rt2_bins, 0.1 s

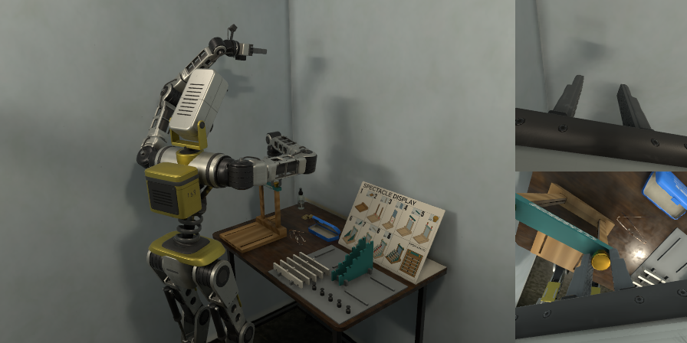R 492 -88 268, 0 0 -100, 38 -92 0, 24. L 538 -8 848, 90 -39 -17, -40 -92 0, 48. Base. Camera -1162 -1115 1018, 78 53 -33, 55 -84 -6

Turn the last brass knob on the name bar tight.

0 128 128 127 128 128 85 254 128 128 128 128 128 128 143 128 128 128
